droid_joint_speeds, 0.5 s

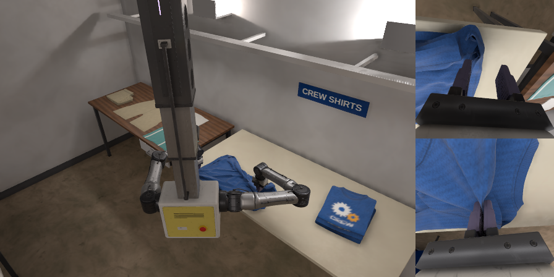R joints 54 83 -61 126 83 -85 -96, 373 -405 87, 2 3 -100, -67 -74 -3, 3. L joints 92 8 -108 64 86 -77 11, 657 52 66, 18 16 -97, 70 67 24, 44. Torso joints 253. Base. Camera -1154 -232 1529, 83 8 -55, 5 -100 -7

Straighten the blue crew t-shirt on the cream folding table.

[-0.02, 0.01, -0.01, 0.07, -0.02, 0.02, 0.06, 1.00, 0.00, 0.00, 0.00, 0.00, 0.00, 0.00, 0.00, 0.53, 0.000, 0.000, 0.000, 0.000]
